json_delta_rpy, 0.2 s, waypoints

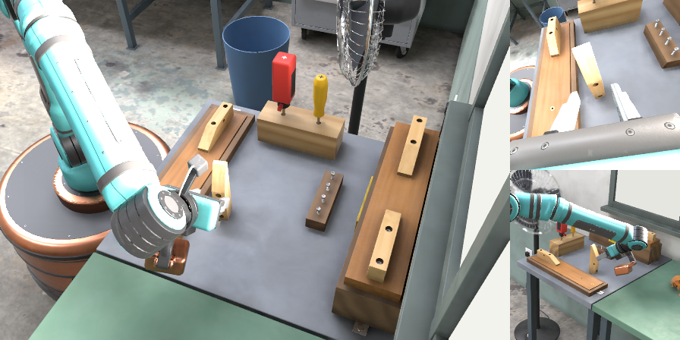R 686 -152 106, -15 75 -65, 98 20 0, 50. Camera 1087 -575 800, -39 56 -73, 84 54 -3

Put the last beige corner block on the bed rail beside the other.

{"arm": {"position": {"x": 4.9, "y": 4.5, "z": -0.6}, "rotation": {"roll": 0.5, "pitch": 0.2, "yaw": 8.5}}}
